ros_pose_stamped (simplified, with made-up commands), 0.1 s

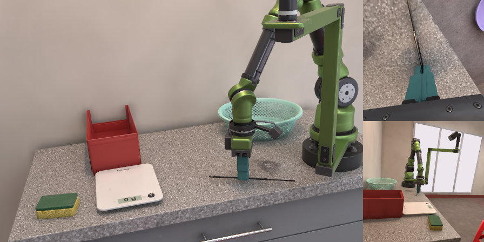R 176 245 28, 0 1 -100, -32 95 1, 3. Camera -221 1122 540, 52 -78 -34, -84 -53 -7
pose: {position: {x: 0.1765, y: 0.2452, z: 0.0283}, orientation: {x: -0.160, y: 0.987, z: 0.003, w: 0.002}}
gripper: {position: 0.0034}

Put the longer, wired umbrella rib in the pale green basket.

pose: {position: {x: 0.1945, y: 0.2224, z: 0.0612}, orientation: {x: -0.160, y: 0.987, z: 0.003, w: 0.001}}
gripper: {position: 0.0050}
